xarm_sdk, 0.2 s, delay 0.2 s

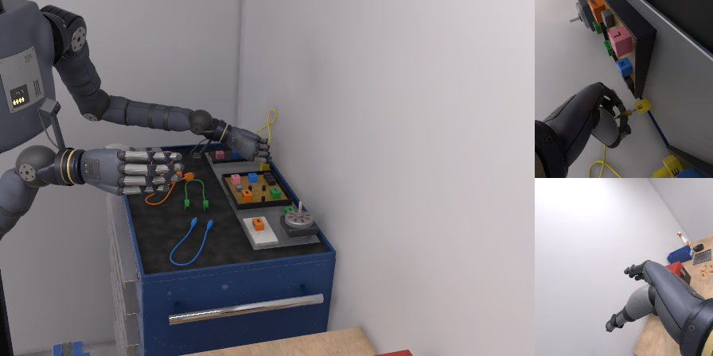R 542 -210 377, 76 65 -4, 63 -72 28, 96, tips 15 -12 123, 21 106 124, 4 106 125, -13 107 122, -28 104 102. L 529 534 59, 59 71 -39, -75 66 8, 0, tips 17 -36 106, 18 -56 109, 7 -45 63, -10 -43 56, -22 -42 51. Base. Camera 960 -1114 841, -23 86 -45, 96 28 6
right.set_servo_cartesian([542.1, -209.6, 377.5, 98.7, -73.4, 121.9])
right.set_gripper_position(850)
right.move_thumb(14.9, -12.0, 123.1)
right.move_index(21.1, 105.6, 124.2)
right.move_middle(3.9, 106.3, 125.3)
right.move_ring(-12.6, 106.7, 121.6)
right.move_little(-28.2, 104.4, 102.2)
left.set_servo_cartesian([528.8, 534.4, 59.5, 168.8, 66.9, -141.9])
left.set_gripper_position(0)
left.move_thumb(16.7, -35.9, 106.3)
left.move_index(18.4, -56.0, 109.5)
left.move_middle(6.8, -44.6, 63.0)
left.move_ring(-10.5, -43.2, 55.7)
left.move_little(-21.9, -41.9, 50.8)
base.move(0.0, 0.0, 0.0)

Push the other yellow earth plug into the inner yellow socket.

right.set_servo_cartesian([541.4, -209.8, 377.7, 98.6, -73.3, 122.0])
left.set_servo_cartesian([526.6, 535.2, 58.9, 175.2, 67.1, -136.0])
left.set_gripper_position(1)
left.move_thumb(21.7, -62.9, 84.8)
left.move_index(25.4, -29.5, 85.0)
left.move_middle(6.8, -44.4, 63.6)
left.move_ring(-10.2, -42.7, 55.9)
left.move_little(-21.3, -41.5, 51.2)
base.move(-0.1, 0.0, 0.0)
